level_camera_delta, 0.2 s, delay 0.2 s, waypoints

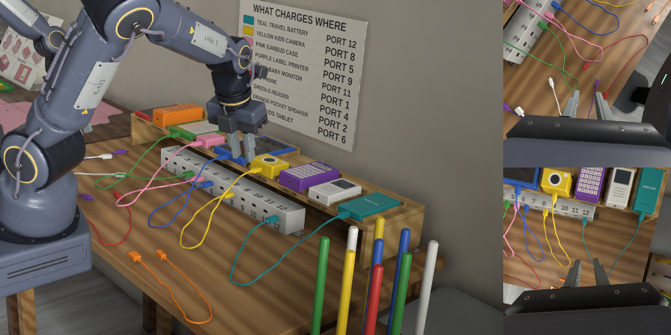R 8 460 1293, 17 95 27, 84 0 -54, 23. L -391 530 1604, 34 93 -14, -38 0 -93, 30. Base. Camera 696, 2 35 94, 100 -5 0

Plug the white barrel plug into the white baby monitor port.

R454512550500514500500 L481473565500486500500
